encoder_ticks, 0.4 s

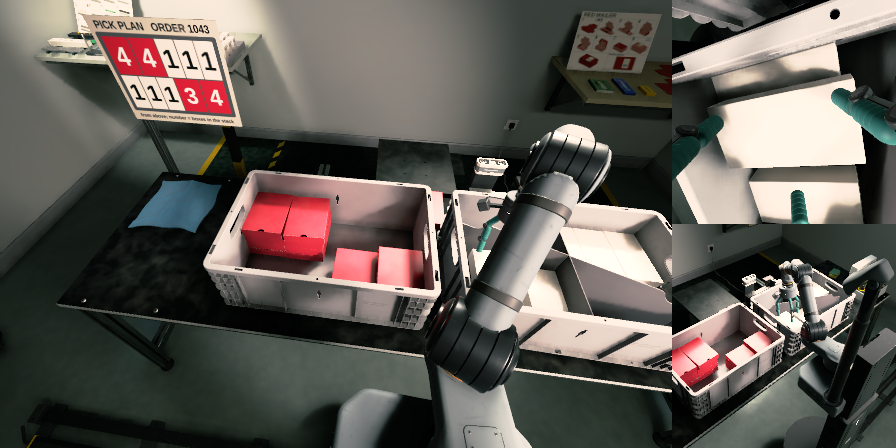R joints -6 32 47 80 -29 84 14, 530 -157 197, -29 5 -96, 84 49 -23, 120. Torso joints 739. Base. Head 10 49. Camera 17 182 871, 65 12 -75, 17 -98 0
1976,2408,2578,2953,1720,2998,2208,120,739,0,0,2048,2162,2601

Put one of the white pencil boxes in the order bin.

2048,2287,2616,2910,1621,3140,1939,120,739,0,0,2048,2162,2601
